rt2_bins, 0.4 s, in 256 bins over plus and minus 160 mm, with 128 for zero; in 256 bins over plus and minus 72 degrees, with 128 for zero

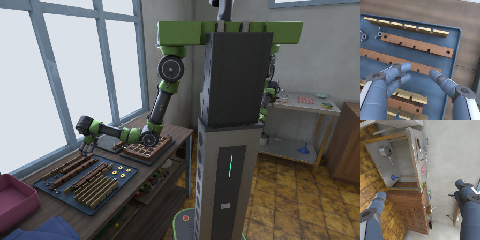R 433 -609 307, 65 -71 -28, 19 -21 96, 126, tips 0 -75 146, 12 74 147, -12 74 147. L 219 726 99, 4 36 -93, 88 -45 -14, 32, tips 0 25 146, 12 -23 147, -12 -24 147. Base. Camera -791 317 721, 91 -14 -40, -15 -99 -1

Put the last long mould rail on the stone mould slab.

0 127 128 128 128 128 128 0 128 128 128 128 128 128 128 128 128 111 143 127 112 122 171 190 128 128 128 128 128 128 128 128 128 128 128 128
